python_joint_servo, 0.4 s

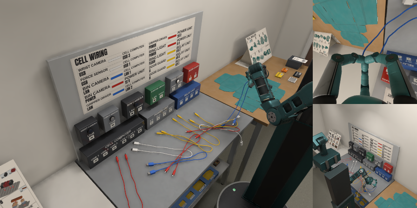R joints 122 19 109 -51 -93 -83, -282 -368 252, -50 -44 -75, 72 -69 -8, 0, tips 0 -7 138, 6 4 137, -8 4 139. Torso joints 765. Base. Camera 1018 -64 976, -61 -50 -61, -64 77 1
arm.servo_j([2.125, 0.328, 1.901, -0.891, -1.616, -1.450])
arm.gripper.move(0.000)
arm.move_thumb(0.000, -0.007, 0.138)
arm.move_index(0.006, 0.004, 0.137)
arm.move_middle(-0.008, 0.004, 0.139)
torso.move(0.765)
base.move(0.000, 0.000, 0.000)

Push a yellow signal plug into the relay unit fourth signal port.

arm.servo_j([2.129, 0.336, 1.884, -0.886, -1.617, -1.452])
arm.gripper.move(0.007)
arm.move_thumb(0.000, 0.008, 0.126)
arm.move_index(-0.012, -0.007, 0.120)
arm.move_middle(0.012, -0.007, 0.121)
